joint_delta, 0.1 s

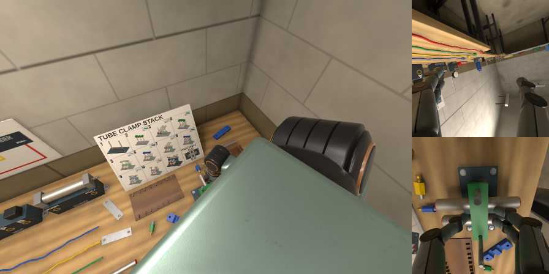R joints -29 15 121 16 -91 -153, 264 -275 80, 1 5 -100, -95 33 1, 43, tips 0 -30 146, 12 32 147, -12 29 147. L joints -42 21 104 -74 -51 5, 302 502 133, 63 72 -29, -65 69 30, 126, tips 0 75 145, 12 -74 147, -12 -74 147. Torso joints 932. Base. Head -47 54. Camera 100 -53 824, 40 -43 -81, -73 -68 0

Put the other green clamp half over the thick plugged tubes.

R499506514505489507499t500499500i500498500m500500500 B500500500
